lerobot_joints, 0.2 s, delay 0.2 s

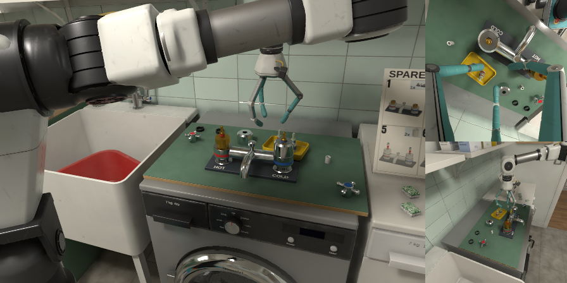R joints 64 112 -72 100 -82 81 114, 280 -608 994, 0 0 -100, 57 82 0, 61, tips 0 -37 186, 32 18 186, -32 18 186. Torso joints 392. Base. Camera -461 -253 1383, 85 -21 -48, -27 -96 -6
{"j1.pos": 63.6, "j2.pos": 111.8, "j3.pos": -72.2, "j4.pos": 100.2, "j5.pos": -81.7, "j6.pos": 80.5, "j7.pos": 114.0, "grip.pos": 35, "thumb_x.pos": 0.0, "thumb_y.pos": -37.0, "thumb_z.pos": 186.2, "index_x.pos": 31.7, "index_y.pos": 18.2, "index_z.pos": 186.4, "middle_x.pos": -32.1, "middle_y.pos": 18.4, "middle_z.pos": 186.1, "t1.pos": 392.0, "forward.pos": 0.0, "left.pos": 0.0, "turn_left.pos": 0.0}

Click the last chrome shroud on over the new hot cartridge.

{"j1.pos": 62.7, "j2.pos": 94.8, "j3.pos": -68.2, "j4.pos": 89.9, "j5.pos": -88.3, "j6.pos": 83.4, "j7.pos": 113.8, "grip.pos": 35, "thumb_x.pos": 0.0, "thumb_y.pos": -36.3, "thumb_z.pos": 186.9, "index_x.pos": 31.7, "index_y.pos": 17.9, "index_z.pos": 186.4, "middle_x.pos": -31.9, "middle_y.pos": 18.6, "middle_z.pos": 186.0, "t1.pos": 392.5, "forward.pos": 0.1, "left.pos": 0.1, "turn_left.pos": 0.0}
